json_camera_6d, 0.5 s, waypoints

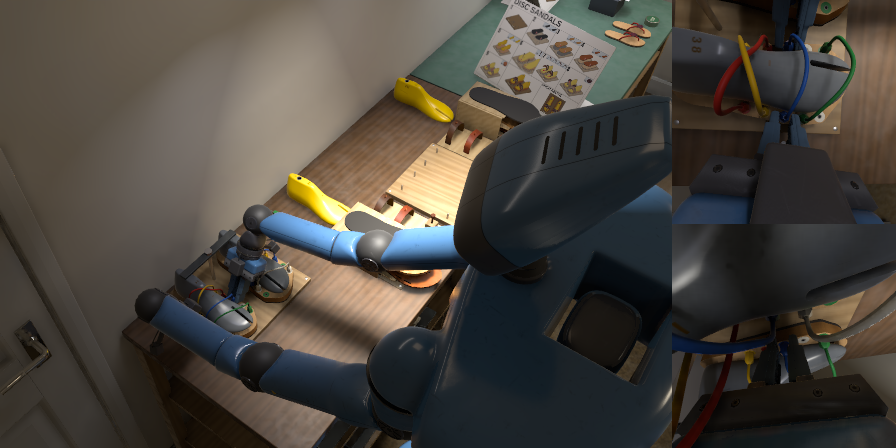R -259 185 1726, -30 88 38, 81 44 -39, 16. L -332 256 1662, 33 34 88, 73 49 -46, 16. Base. Camera 2285, 0 -67 -75
{"right": {"position": [-0.259, 0.185, 1.726], "rotation": [0.506, -0.186, 0.842, 0.808, 0.444, -0.388], "gripper": 0.016}, "left": {"position": [-0.332, 0.256, 1.662], "rotation": [0.594, -0.800, 0.087, 0.734, 0.495, -0.465], "gripper": 0.016}, "base": [0.000, 0.000, 0.000]}

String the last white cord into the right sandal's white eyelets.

{"right": {"position": [-0.224, 0.096, 1.701], "rotation": [0.342, -0.482, 0.807, 0.891, 0.440, -0.114], "gripper": 0.016}, "left": {"position": [-0.329, 0.236, 1.605], "rotation": [0.530, -0.846, 0.053, 0.781, 0.463, -0.420], "gripper": 0.016}, "base": [0.000, 0.000, -0.001]}
